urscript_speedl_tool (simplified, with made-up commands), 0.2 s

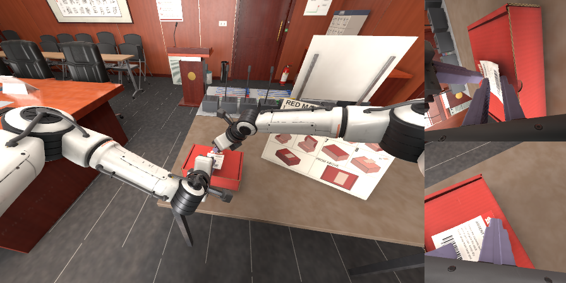R 17 453 451, -35 84 41, 76 0 65, 0. L -1 448 359, 21 57 80, -14 82 -55, 20. Base. Head 3 42. Camera 547, 0 67 74, 100 0 0

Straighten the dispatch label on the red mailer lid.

right: speedl(in_tool([0.000, 0.000, 0.000, 0.00, 0.00, 0.00]), a=5)
right: rq_move(255)
left: speedl(in_tool([0.001, -0.010, 0.001, 0.00, 0.00, 0.00]), a=5)
left: rq_move(215)
set_base([0.000, 0.000, 0.00])
set_head([0.00, 0.00])
